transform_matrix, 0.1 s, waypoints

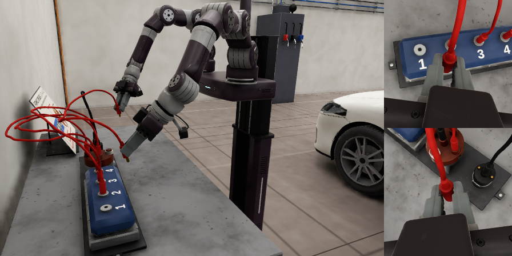R 522 -32 239, 44 51 -74, 75 -66 -1, 16. L 573 452 235, 63 -24 -74, -33 -94 2, 16. Base. Camera 686 1167 510, -37 -88 -29, -92 38 2
right matrix: 0.497 0.750 0.437 0.522 0.551 -0.661 0.509 -0.032 0.671 -0.013 -0.741 0.239; gripper: 0.016
left matrix: 0.704 -0.335 0.626 0.573 -0.236 -0.942 -0.238 0.452 0.670 0.020 -0.742 0.235; gripper: 0.016
base: 0.000 0.000 0.000

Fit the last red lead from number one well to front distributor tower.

right matrix: 0.453 0.736 0.504 0.565 0.488 -0.677 0.550 0.059 0.746 -0.003 -0.666 0.185; gripper: 0.000
left matrix: 0.585 -0.291 0.757 0.614 -0.181 -0.957 -0.228 0.485 0.791 -0.004 -0.612 0.173; gripper: 0.000
base: 0.000 0.001 0.000
